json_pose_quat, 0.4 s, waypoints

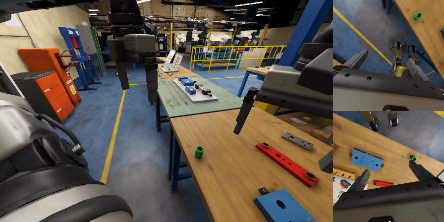R 341 5 277, 0 0 -100, 0 100 0, 110. L 265 305 320, 0 0 -100, 0 -100 0, 110. Base. Head 42 32. Camera 107 60 430, 63 56 -53, 66 -75 0
{"right": {"position": [0.341, 0.005, 0.277], "rotation": [0.000, 0.000, 1.000, 0.000], "gripper": 0.110}, "left": {"position": [0.265, 0.305, 0.320], "rotation": [0.000, 1.000, 0.000, 0.000], "gripper": 0.110}, "base": [0.000, 0.000, 0.000], "head": [0.726, 0.559]}

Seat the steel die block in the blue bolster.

{"left": {"position": [0.265, 0.304, 0.320]}, "base": [0.033, -0.004, -0.244]}
